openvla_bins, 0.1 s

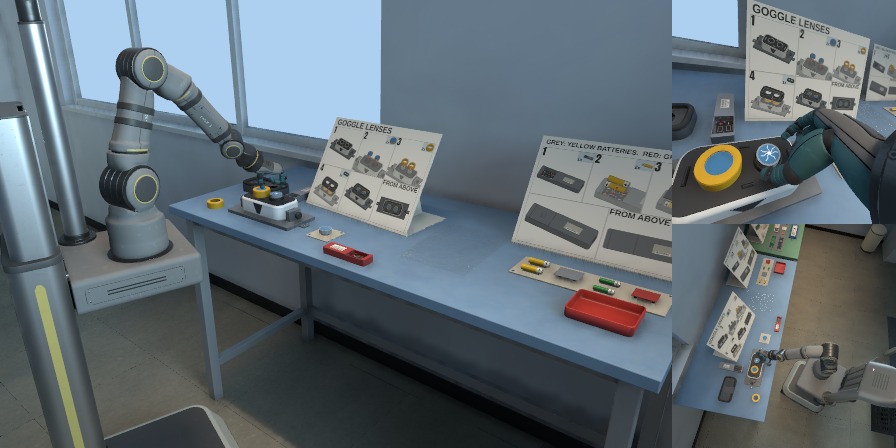R -188 -116 1602, -6 62 78, 99 -8 14, 32, tips 13 9 105, 13 70 105, 5 37 62. Base. Camera 586, -2 -93 -37

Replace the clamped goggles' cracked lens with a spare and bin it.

128 128 128 128 128 128 100 128 128 128 128 128 128 128 128 128 128 128 128
